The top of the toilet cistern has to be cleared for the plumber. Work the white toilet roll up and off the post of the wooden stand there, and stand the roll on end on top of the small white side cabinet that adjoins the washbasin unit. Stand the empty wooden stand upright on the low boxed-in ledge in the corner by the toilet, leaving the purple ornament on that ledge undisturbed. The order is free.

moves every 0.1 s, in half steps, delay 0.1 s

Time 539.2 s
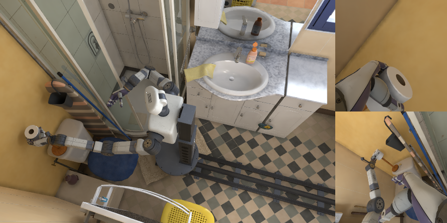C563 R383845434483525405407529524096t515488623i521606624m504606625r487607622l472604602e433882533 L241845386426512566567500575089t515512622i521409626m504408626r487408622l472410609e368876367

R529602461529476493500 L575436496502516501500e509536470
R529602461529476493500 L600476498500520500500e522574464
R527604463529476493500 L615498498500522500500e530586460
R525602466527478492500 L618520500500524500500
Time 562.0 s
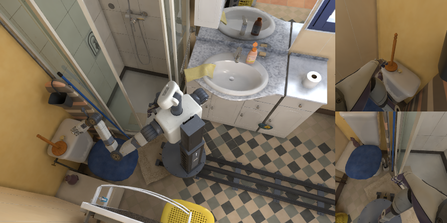C563 R436930451508579440420542544096t515488623i521606624m504606625r487607622l472604602e515935464 L305875415452574547570500572096t515529613i521377613m504376614r487376611l471380590e377903366

B525517518
B523515516
B520513514
B510507512
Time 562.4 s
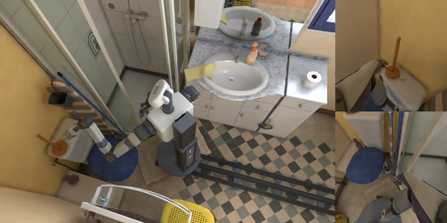C563 R420930451512579440418542539096t515488623i521606624m504606625r487607622l472604602e496935470 L291875407450574544565500576096t515529613i521377613m504376614r487376611l471380590e365903363

B502501509
B498499507
B499500505
hold
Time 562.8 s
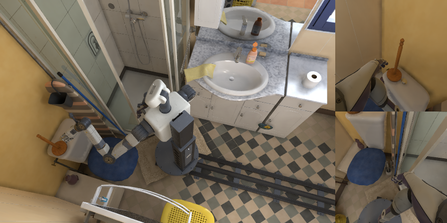C563 R417930450513579440417542537096t515488623i521606624m504606625r487607622l472604602e494935470 L290875403448574543564500577096t515529613i521377613m504376614r487376611l471380590e365903361

hold
hold
hold
hold
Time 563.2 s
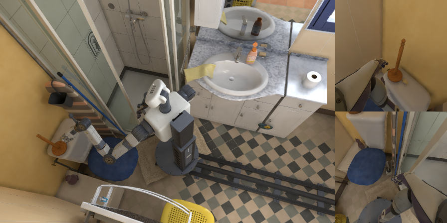C563 R417930450514579440417542537096t515488623i521606624m504606625r487607622l472604602e494935470 L289875402448574543563500577096t515529613i521377613m504376614r487376611l471380590e366903360

hold
L485488494497502498500t500496502i500504503m500505503r500505504l501505505
L472474488493506493500t500489506i500512508m500512508r500512508l501511510
L456460482488510489500t500488507i500512508m500512508r500512508l501512510
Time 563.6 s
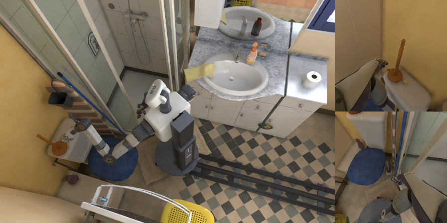C563 R417930450514579440417542537096t515488623i521606624m504606625r487607622l472604602e494935470 L289875402449575542564500577096t515529613i521378613m504377615r487377611l471381591e365902360

L447452479486512485500i500512507m500511507r500512507l500511508
L433440474484514484500i500511506m500511505r500512504l500511507
L426434470482516483500t500498501i500510504m500511503r500512502l500510506
L420434468481518482500t500495502i500511502m500511501r500512501
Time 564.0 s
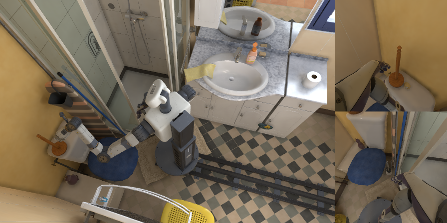C563 R417930450513579440417542537096t515488623i521606624m504606625r487607622l472604602e494935470 L279866398459583539569500572096t515517620i521392623m504392624r487393621l472396602e356889360

L421438466479516481500t500490504i500511501m500512500r500511500l501508504
L423450467486512485500t500490503i500505500m500510500r500505500l501503501
L425460468493506493500t500492502i500505500m500505500r500504500l500503501
L430476472t500494501i500504500m500503500r500502500l500501501
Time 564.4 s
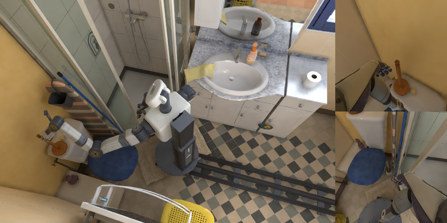C563 R417930450513579441417542537096t515488623i521606624m504606625r487607622l472604602e494935470 L264854391474591531576500564087t515508624i521406626m504407625r487407622l472406607e348870365

L434484472499500502500t500494500m500501500
L444492476
L452496482t500496500
L460498485t500499500
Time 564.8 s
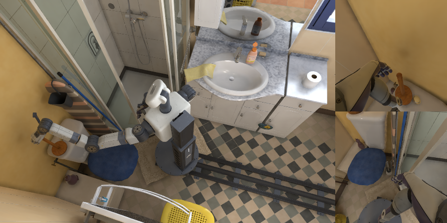C563 R417930449513579441417542537096t515488623i521606624m504606625r487607622l472604602e494935470 L252851385476592531577499563076t515500624i521409626m504409625r487409622l473409608e345859371

L467498488t500494501i500504500m500502500
L482498495499500502500t500497500i500501500m501500500
Lt500494500i500502500m500502500
Lt500501499i500498500m500499500
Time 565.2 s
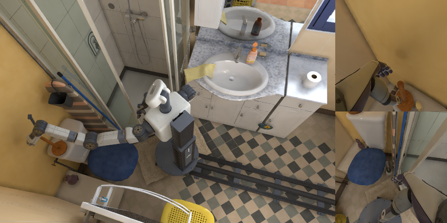C563 R417930450513579440417542537096t515488623i521606624m504606625r487607622l472604602e494935470 L245850383476592531577499563070t515496625i521412626m504410625r487409622l473409609e345854374

L500500500
hold
L497508501t500489500i500511500m500512500r500512500l500505501
L496522507t500494501i500502500m500501500r500506500l500504501
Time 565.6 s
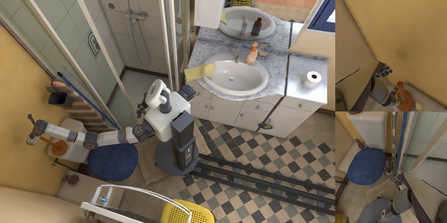C563 R417930450513579440417542537096t515488623i521606624m504606625r487607622l472604602e494935470 L245850383475592531577500563072t515497624i521410626m504410625r487409622l473409609e345854374

L492540512t500495500i500502500m500503500
L490554515t500496500i500504500m500505500r500505500l499499499
L490558515t500497500i500504500m500505500r500505500l499498499
L491556513t500496500i500504500m500505500l499497498
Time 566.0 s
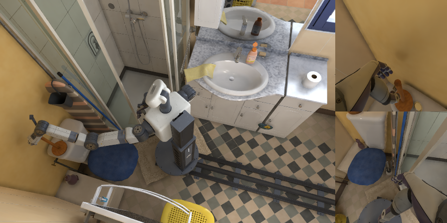C563 R417930450513579440417542537096t515488623i521606624m504606625r487607622l472604602e494935470 L244857385475592531577500563058t515489624i521415626m504416626r487416622l474417611e345858374

L493550510t500498500m500501500l499502498
L496544507t500492499i500505499m500503499
L497536505t500498500i500502500m500501500
L498528503t501491499i500505499m500504499
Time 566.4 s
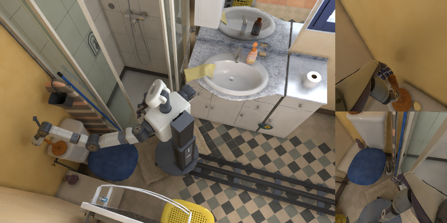C563 R417930450513579440417542537096t515488623i521606624m504606625r487607622l472604602e494935470 L243867387475592531577500563049t515484624i521420625m504420625r487421622l473420610e345864373

L498518503t500503500i500499500m500501500
hold
Li500498500m500499500
hold
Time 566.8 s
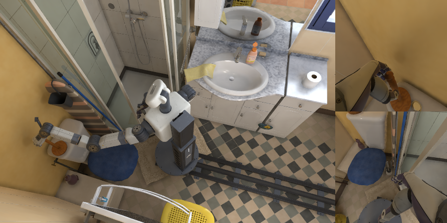C563 R417930450513579440417542537096t515488623i521606624m504606625r487607622l472604602e494935470 L242871387475592531577500563045t515482624i521422625m504423625r487421622l472419609e346866373

Lm500499500
Lt500494500i500506500m500505500r500506500l500507500
Lt500488500i500512500m500511500r500512500l500513500
Lm500511500r500512500l500513500
Lt500490500i500511500m500511500r500512500l500512500
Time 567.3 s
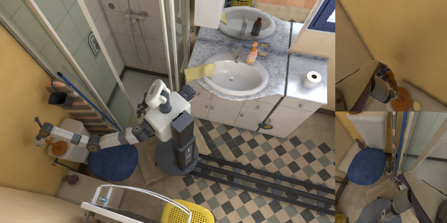C563 R417930450513579440417542537096t515488623i521606624m504606625r487607622l472604602e494935470 L242871387475592531577500563032t515477624i521430625m504429625r487429622l472429609e346866373

Lt500491500i500509500r500505500l500505500
Lt501494498i500503499m500501499r500504500
Lt502483494i499508497m500503498r500503500l500501500
Lt503472488i499514494m500507497
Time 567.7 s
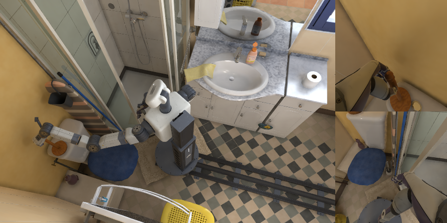C563 R417930450513579440417542537096t515488623i521606624m504606625r487607622l472604602e494935470 L242871387475592531577500563018t515469623i521436625m504436624r487438622l472436609e346866373

Lt503471487i499517494m500508497
Lt504472488i499518494m501510497r500502500l500502500
Lt504472488i499519493m501510497
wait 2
L502484497
L508470496
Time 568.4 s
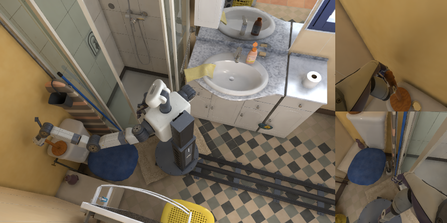C563 R417930450513579440417542537096t515488623i521606624m504606625r487607622l472604602e494935470 L242871387475592531577500563016t515467623i520436625m504436625r487441622l472439609e346866373

L521458487
L537458477500498500500e509502462
L560476458e519526433
L575496447500496500500e529538411
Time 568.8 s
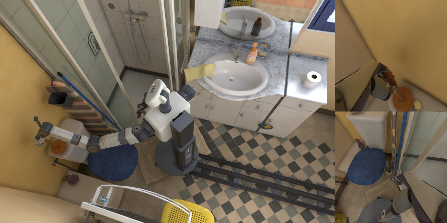C563 R417930450514579440417542537096t515488623i521606624m504606625r487607622l472604602e494935470 L246865385475592530577500564016t515467623i520436625m504436625r487441622l472439609e346865370

L584508436500496500500e541546400
L590508435500496500500e544544409
L593508435501496498500e549550424
L594510433501496498500e548556443
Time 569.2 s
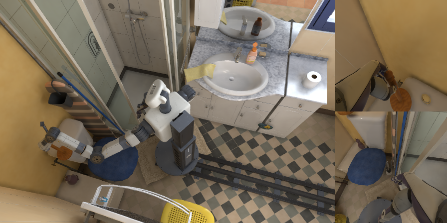C563 R417930449514579440417542537096t515488623i521606624m504606625r487607622l472604602e494935470 L261866374473592529575501566016t515467623i520436625m504436625r487441622l472439609e353874352

L585524427501496498500
L576542423499494497500
L560564422499494497500
L540578426
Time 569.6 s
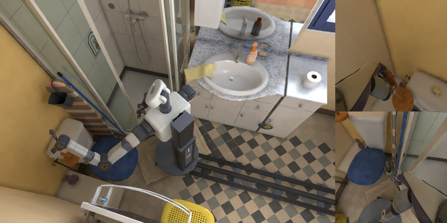C563 R417930450513579440417542537096t515488623i521606624m504606625r487607622l472604602e494935470 L279872359472592529573500569016t515467623i520436625m504436625r487441622l472439609e365891344

L525592430498496499500
L513596434500496500500
L509598436500496500500
L507600437500496500500e554552498
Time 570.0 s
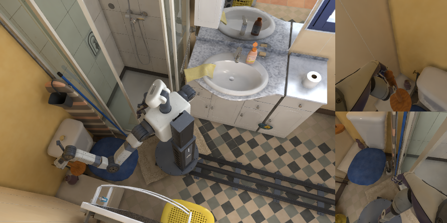C563 R417930449513579440417542537096t515488623i521606624m504606625r487607622l472604602e494935470 L283887347472592528571500570016t515467623i520436625m504436625r487441622l472439609e373902344

L508598438e553544497
L508598438498496499500e550540498
L507596440500496500500e545536501
L506596441500496500500e542532502
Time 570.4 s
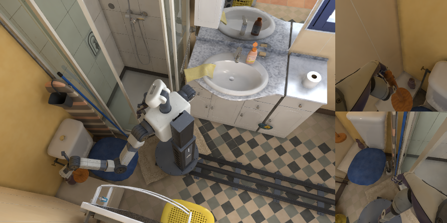C563 R417930449513579440417542537096t515488623i521606624m504606625r487607622l472604602e494935470 L284907335472592528570500572016t515467623i520436625m504436625r487441622l472439609e383911344

L508598442500496500500t503472488m500510495e539528503
L509600443e537524503
L507602447499496502500e533522505
L506604451499496502500e528518505
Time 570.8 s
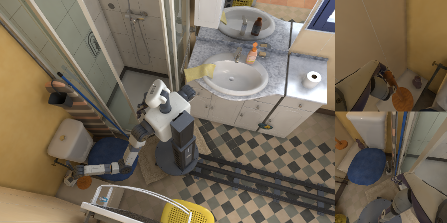C563 R417930450514579440417542537096t515488623i521606624m504606625r487607622l472604602e494935470 L286926323471592527568499573016t515467623i520436625m503437625r487441622l472439609e390916344

L505606457
L506606463
L506608470
L504610476500498500500
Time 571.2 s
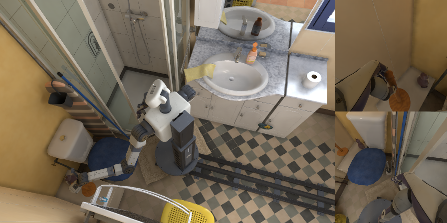C563 R417930449513579440417542537096t515488623i521606624m504606625r487607622l472604602e494935470 L287947314471592527567500574016t515467623i520436625m503437624r487441622l472439609e395919345

L504604483
L501598488
L501586491
L502576494
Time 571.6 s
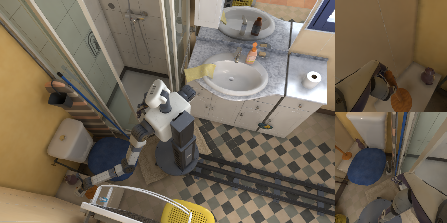C563 R417930449514579441417542537096t515488623i521606624m504606625r487607622l472604602e494935470 L287968310471592527567500575016t515467623i520436625m503437624r487441622l472439609e395920347

L502564494
L502556497t502473488m502510496
L501544496
L502534497
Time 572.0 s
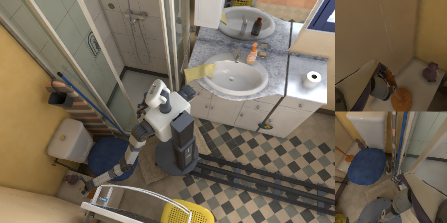C563 R417930449514579441417542537096t515488623i521606624m504606625r487607622l472604602e494935470 L287982309470592527567500575016t515467623i520436625m503437624r487441622l472439609e391919348

L499516497
hold
L500498500
hold
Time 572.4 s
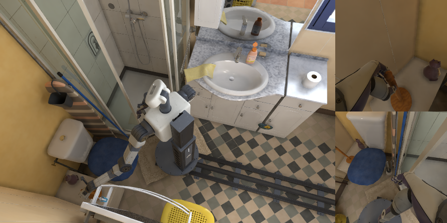C563 R417930449514579440417542537096t515488623i521606624m504606625r487607622l472604602e494935470 L288987309470592526567500575016t514467623i520436625m504436625r487441622l472439609e389918348

hold
L500500500
L500504500
L500508500
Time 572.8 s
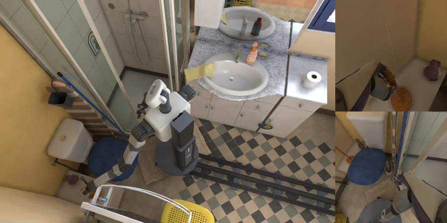C563 R417930449514579440417542537096t515488623i521606624m504606625r487607622l472604602e494935470 L288987309470592526566500575016t514467623i520436625m504436625r487441622l472439609e389918348

L500510500
L501510498
L501510498
L503514499
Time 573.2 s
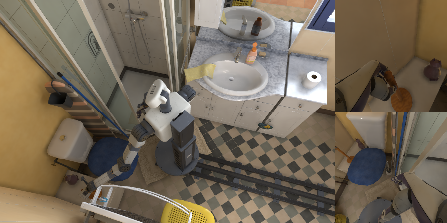C563 R417930450513579440417542537096t515488623i521606624m504606625r487607622l472604602e494935470 L287989309470592526566500575016t514467623i520436625m504436625r487441622l472439609e387917348

L502498501
hold
hold
hold
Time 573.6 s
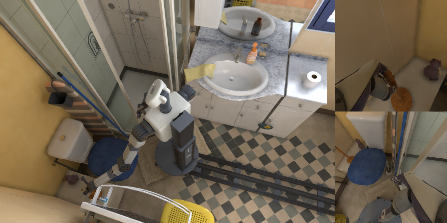C563 R417930450514579440417542537096t515488623i521606624m504606625r487607622l472604602e494935470 L287989309470592526566500575016t514467623i520436625m504436625r487441622l472439609e388917348

hold
Lt503473489i500520493m500511496
L500500500t502486496i500510497m500506498
Lt499500500i499500500m501500500
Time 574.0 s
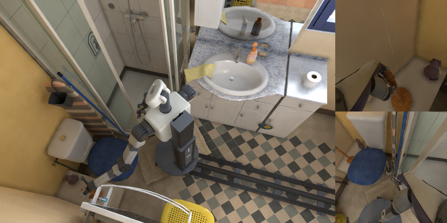C563 R417930450514579440417542537096t515488623i521606624m504606625r487607622l472604602e494935470 L288989309470592526566500575016t514467623i521436625m504436625r487441622l472439609e388917348

Lt500502500i499497500m500498500r500498500l500498500
Lt500503500i499495500m500495500r500495500l500495500
Lt500511500i500489500m500490500r500489500l499486500
Lt500521500i500482500m500485500r500484500l500482500
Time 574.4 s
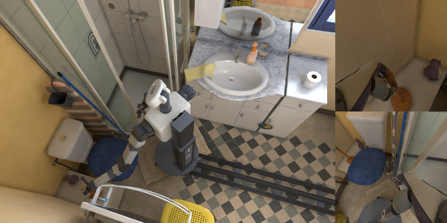C563 R417930450513579440417542537096t515488623i521606624m504606625r487607622l472604602e494935470 L287989309470592526566500575022t514470623i520433625m504434625r487439622l472437609e388917348

Lt501517500i501488500l501486500
Lt501509500i500495500m500493500r500489500l502492500
Lr500493500l501495500
Li500501500l500497500
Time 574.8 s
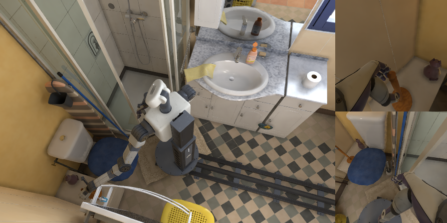C563 R417930450513579440417542537096t515488623i521606624m504606625r487607622l472604602e494935470 L288989309470592526566500575055t515489624i521418625m504420625r487423622l472419609e388917348

L501492498t500499501
L504478498
L505458496
L506442494
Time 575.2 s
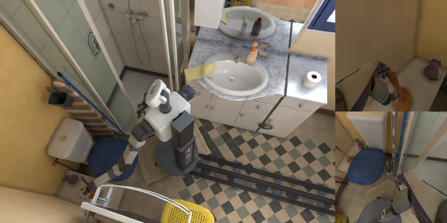C563 R417930450514579440417542537096t515488623i521606624m504606625r487607622l472604602e494935470 L288987308470592526566500575054t515488624i521419625m504419625r487418622l473416609e389918348

L510426492
L518416488
L532414495
L551418510
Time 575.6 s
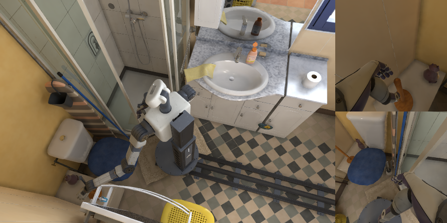C563 R417930450514579440417542537096t515488623i521606624m504606625r487607622l472604602e494935470 L290974307470592526566500575054t515488625i521419625m504419625r487418622l472416609e396920346

L563428525
L567442533
L564452534
L558460532
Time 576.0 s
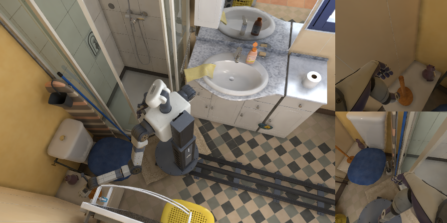C563 R417930450514579440417542537096t515488623i521606624m504606625r487607622l472604602e494935470 L301959310470592526566501575054t515488625i521419625m504419625r487418622l472416609e409925346

L550466526
L542472524
L535476519
L529480517
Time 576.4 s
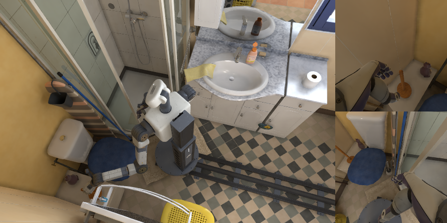C563 R417930450514579440417542537096t515488623i521606624m504606625r487607622l472604602e494935470 L311952316470592526566501575054t515488625i521419625m504419625r487418622l472416609e419928348

L520484513
hold
L502498501
hold
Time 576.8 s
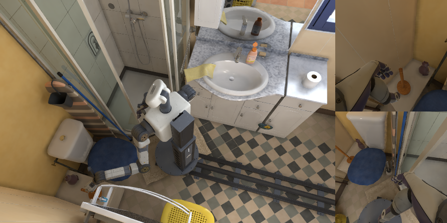C563 R417930450513579440417542537096t515488623i521606624m504606625r487607622l472604602e494935470 L316949319470592526566500575054t515488625i521419625m504419625r487418622l472416609e422929348

hold
hold
hold
hold
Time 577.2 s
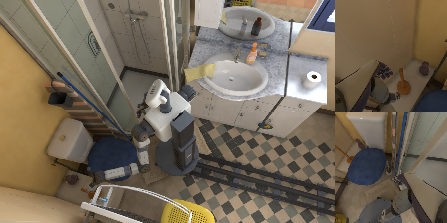C563 R417930450513579440417542537096t515488623i521606624m504606625r487607622l472604602e494935470 L316949318470592526566500575054t515488625i521419625m504419625r487418622l472416609e422929348

hold
hold
hold
hold
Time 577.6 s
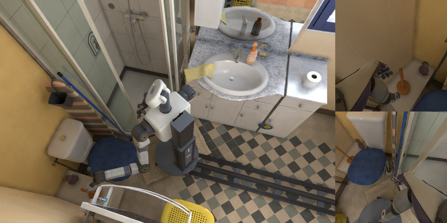C563 R417930450513579440417542537096t515488623i521606624m504606625r487607622l472604602e494935470 L316949318470592526566500575054t515488625i521419625m504419625r487418622l472416609e422929348

hold
hold
hold
hold
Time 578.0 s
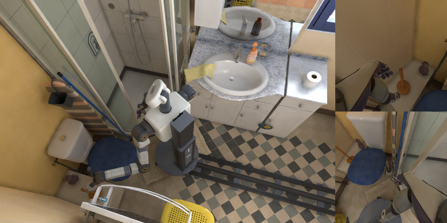C563 R417930450513579440417542537096t515488623i521606624m504606625r487607622l472604602e494935470 L316949318470592526566500575054t515488625i521419625m504419625r487418622l472416609e422929348

done
